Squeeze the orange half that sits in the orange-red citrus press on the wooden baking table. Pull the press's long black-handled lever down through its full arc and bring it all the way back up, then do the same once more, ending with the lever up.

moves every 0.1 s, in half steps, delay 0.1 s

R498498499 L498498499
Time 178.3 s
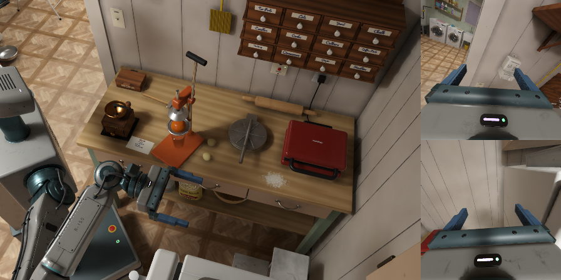C555 R496699345596507474474500403110e401724285 L340692584543507590586466462110e247744549

R498502499e500504500 L498502499e500504500
R498516499e500518500 L498516499e500518500
R498534499e500536500 L498534499e502536501
R498552499e507558498 L498552499e511562515
R498562499e515572495 L498562499e523582531
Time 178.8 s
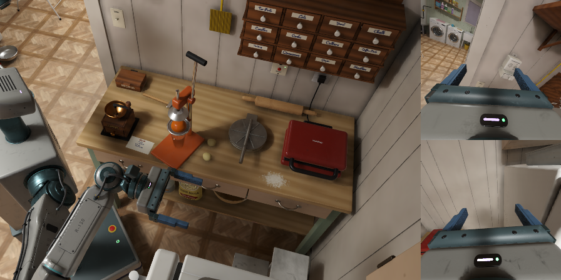C555 R496701345596507474474500403110e402727285 L340695584543507590586466462110e248747549

R498562499e517574496 L498562499e527586534
R500558500e510564498 L500558500e516570519
R500552500e500554500 L500554500e503556503
R498552499e499552502 L497552500e497550497
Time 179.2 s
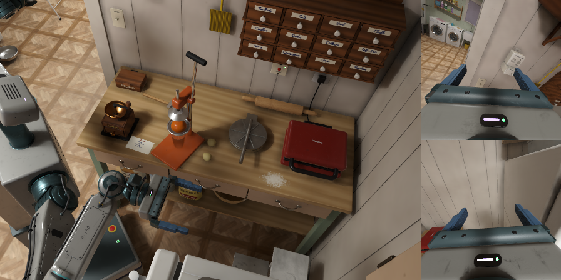C555 R496710345596507474474500403110e404738284 L340704583543507590586466461110e251760554

R495550496e497552500 L494550498e497550495
R497544497e487540502 L496544499e481532476
R498530499e479520506 L498530499e470510461
hold
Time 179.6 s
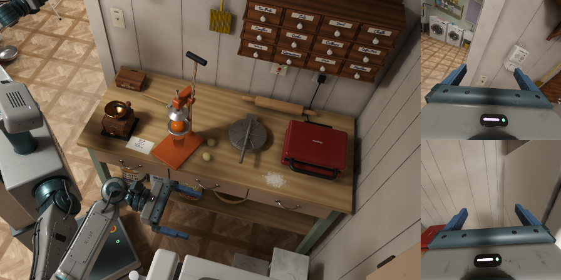C555 R496720345596507474474500403110e404747284 L340713584543507590586466462110e250768553

L497502497
hold
hold
hold
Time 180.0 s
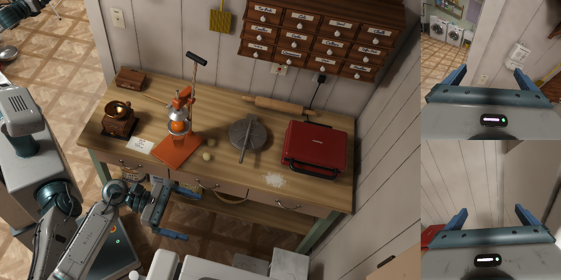C555 R496722345596507474474500404110e401747285 L340715584543507590586466462110e247767548

hold
R496520507500500503500
R494544516502500504500
R495582530502500510500
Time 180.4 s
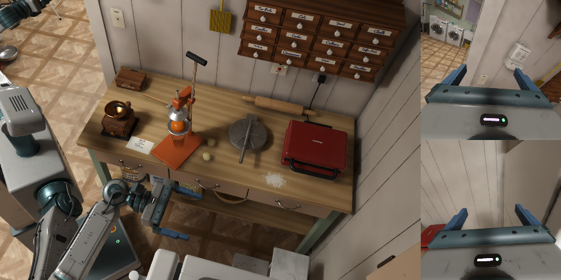C555 R496722346596507474474500403110e401747285 L340715584543507590586466462110e247767548

R497608543504498514500
R499628550505498515500
R498632551507496517500
R498632548507496517500
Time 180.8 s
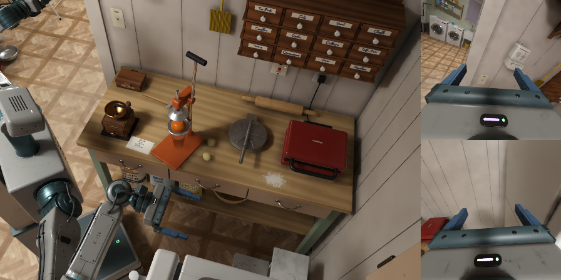C555 R495738352596514475475500403110e410754285 L340715584543507590586466462110e247767548

R499628544510496516500
R504624541513496516500
R507620538516498519500
R511614533516498519500e564588518
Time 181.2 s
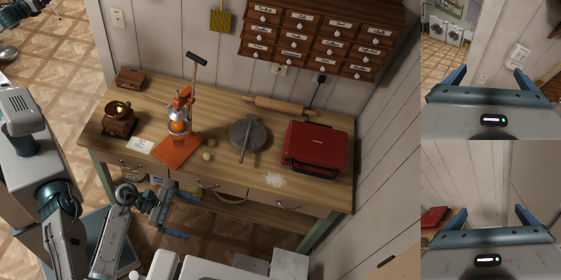C555 R495760360595523478477503403110e425768286 L340715584543507590586466462110e247767548

R511608530516500519500e548574515
R512604529517500517500e555608522
R515604526517500517500e535568517
R514606523514500517500e518530510
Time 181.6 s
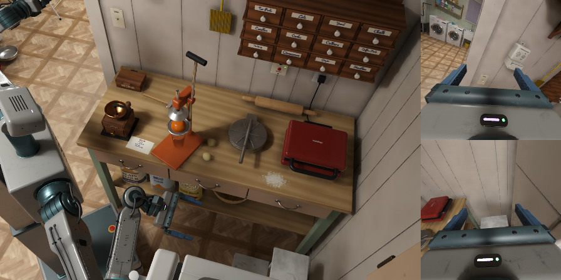C555 R498778365592535481477509403110e435782289 L340715584543507590586466462110e247768549

R514606520513502516500e504516501
R510608516508500515500e503488500
R507612517505498515500e504492501
R505618515501496514500e504484501
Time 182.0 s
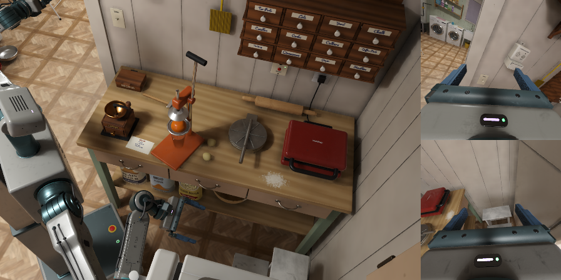C555 R500796369588544484475514404110e437787290 L340715584543507590586466462110e247767548

R503622515498492511500e507534504
R500624518495488512500e503566503 Le502502504
R494624519495482509500e498564499
R488618524495480506500e490542496
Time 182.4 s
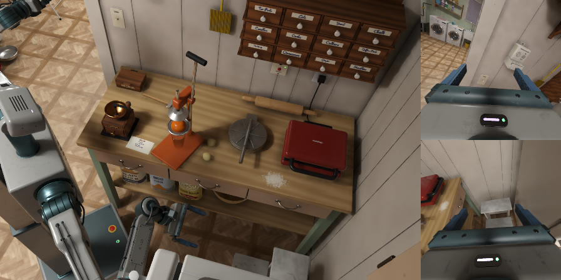C555 R501816372585550486478512403110e437790291 L340716584543507590586466462110e247767548

R481612526499478502500e493508496 Le503502503
R472604529506478500500e497492497
R468594531517480499500e493508496
R469580536530488499500e465586488 Le503502503
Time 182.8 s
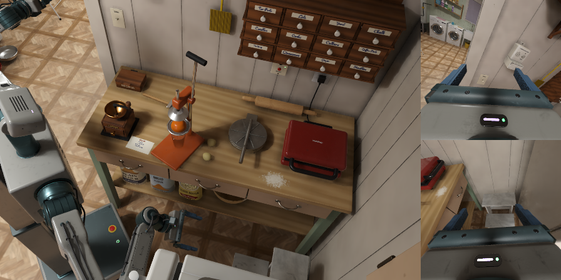C555 R500833375586551494487510401110e436794290 L340715584543507590586466462110e247767548

R475562542538494501500
R483538547546502502500
R491518553547504504500
R496498565549506508500
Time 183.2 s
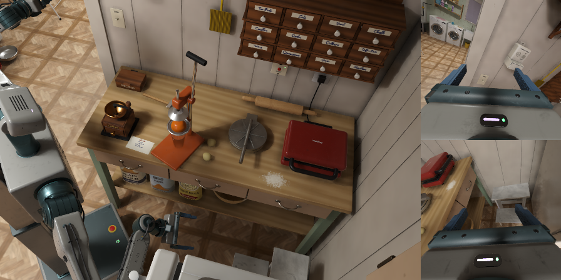C555 R495847382586551509493528404110e429814289 L340716584543507590586466462110e247768549

R503482579546506511500
R508460594545504515500
R513444607542498518500
R515426614541494520500
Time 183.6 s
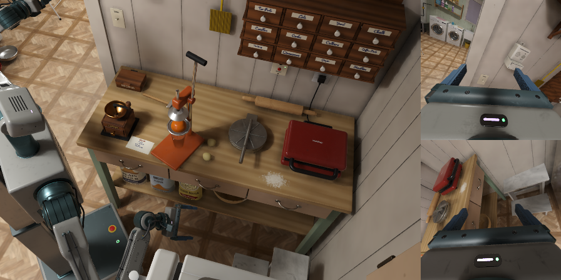C555 R495845394583552520487552415110e423847302 L340715584543507590586466462110e247767548

R515416617540490518500
R515406614535488517500
R515404611532486515500
R513398607531484513500
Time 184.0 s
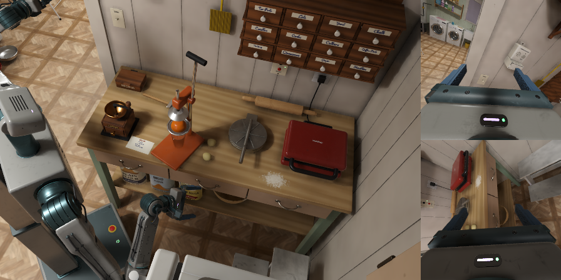C555 R498833413576555535484568428110e434866333 L340715584543507590586466462110e247767548

R512398605528484514500
R512394603526484512500
R510394601524484512500
R509392600524486512500
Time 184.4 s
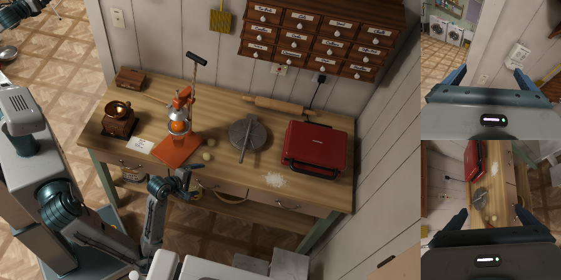C555 R500819428569554548484576438110e447867364 L340716584543507590586466462110e247768548

R506392597522486511500
R504390596522486511500
R503388595521486510500
R500388592521486510500
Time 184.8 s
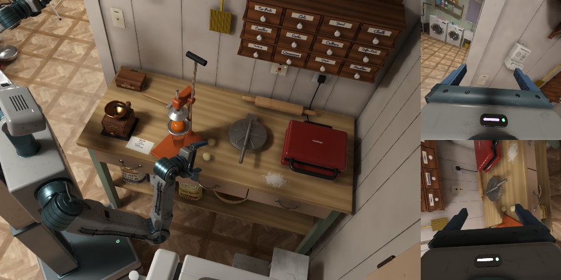C555 R502800447559551562482583448110e456858391 L340716584543507590586466462110e247768548

R498386591518486510500
R497386590516488509500
R494386590516488509500
R492386588513490509500
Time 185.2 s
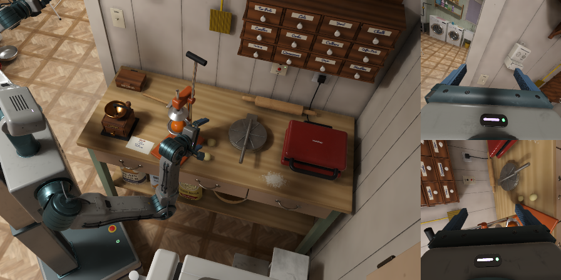C555 R502781463551548571481587455110e461843411 L340716584543507590586466462110e247768548

R491386587512490510500
R488386585511492509500
R485386585509492511500
R482386585506494511500
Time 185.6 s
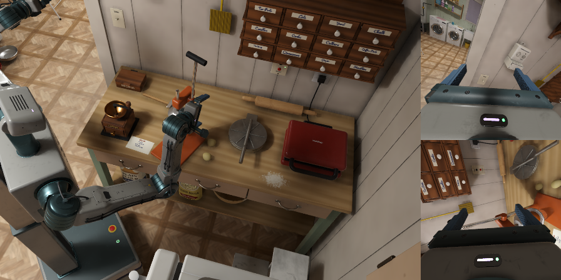C555 R501765476545546577479589459110e462826427 L340716584543507590586466462110e247768548

R480386584504496511500
R476388583499496510500
R474392578496498510500
R476406567496498510500
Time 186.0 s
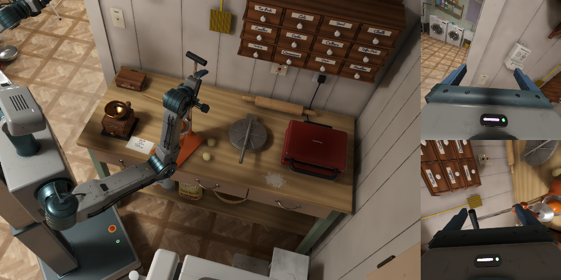C555 R498747491539546579474588461110e460807439 L340716584543507590586466462110e247767548

R482426551496500507500
R489454528
hold
hold
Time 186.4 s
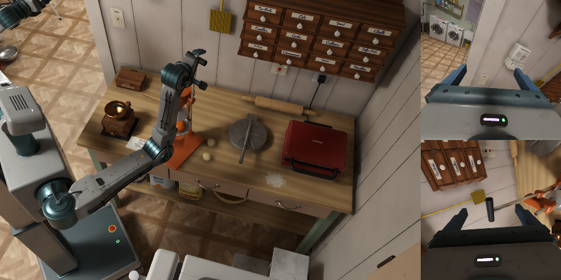C555 R495732503536551578470586458110e458791445 L340716584543507590586466462110e247767548

hold
hold
hold
hold
